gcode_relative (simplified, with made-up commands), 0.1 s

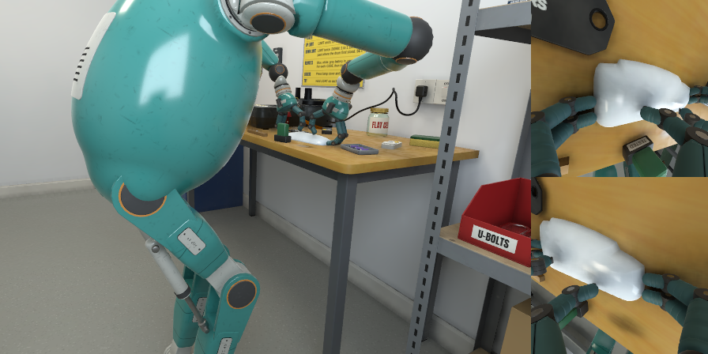R 472 65 767, -13 39 -91, 30 -86 -41, 54, tips 0 -35 132, 12 36 133, -12 36 133. L 462 211 768, 8 -41 -91, 15 -90 41, 55, tips 0 35 132, 12 -37 133, -12 -37 133. Base. Camera -266 -836 936, 49 83 -26, 87 -50 3

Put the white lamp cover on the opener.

T1 G91 G1 X0.0 Y0.0 Z0.0 A0.0 B0.0 C0.0 S51.2
T1 M100 (index) 0.0 -1.0 1.0
T1 M100 (middle) 0.0 -2.8 -0.5
T2 G91 G1 X0.0 Y0.0 Z0.0 A0.0 B0.0 C0.0 S50.4
T2 M100 (index) 0.0 2.2 0.2
T2 M100 (middle) 0.0 2.4 -0.5
